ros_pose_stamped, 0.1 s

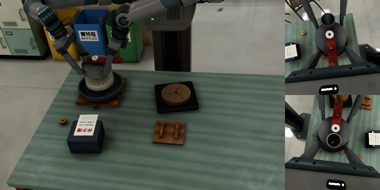R 514 -322 160, 0 41 -91, 100 0 0, 97. L 513 -206 163, 0 -40 -92, -100 -1 1, 98. Base. Camera 1606 221 961, -74 -19 -65, -18 98 -9
right_pose: {position: {x: 0.5140, y: -0.3224, z: 0.1601}, orientation: {x: -0.690, y: -0.692, z: -0.149, w: 0.150}}
right_gripper: {position: 0.0970}
left_pose: {position: {x: 0.5134, y: -0.2061, z: 0.1632}, orientation: {x: 0.695, y: -0.689, z: 0.144, w: 0.147}}
left_gripper: {position: 0.0980}
base: {forward: 0.0000, left: 0.0000, turn_left: 0.000}

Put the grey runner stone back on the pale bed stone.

right_pose: {position: {x: 0.5133, y: -0.3099, z: 0.1616}, orientation: {x: -0.686, y: -0.689, z: -0.165, w: 0.167}}
right_gripper: {position: 0.0928}
left_pose: {position: {x: 0.5125, y: -0.2200, z: 0.1688}, orientation: {x: 0.691, y: -0.685, z: 0.165, w: 0.163}}
left_gripper: {position: 0.0933}
base: {forward: 0.0000, left: -0.0001, turn_left: -0.001}
